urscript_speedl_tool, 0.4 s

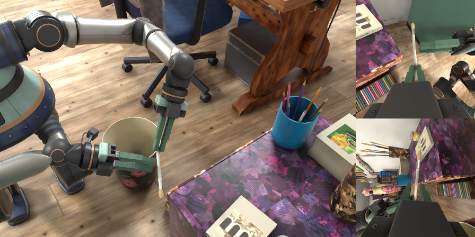R -76 713 467, 92 38 9, -37 93 -4, 24. L -54 715 529, -27 80 -53, -92 -38 -10, 7. Camera 845, 0 75 66, 100 0 0

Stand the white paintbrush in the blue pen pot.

speedl(in_tool([-0.007, 0.004, 0.036, 0.00, -0.02, -0.01]), a=5) # right
rq_move(179) # right
speedl(in_tool([0.001, 0.002, 0.002, 0.00, 0.00, 0.00]), a=5) # left
rq_move(255) # left
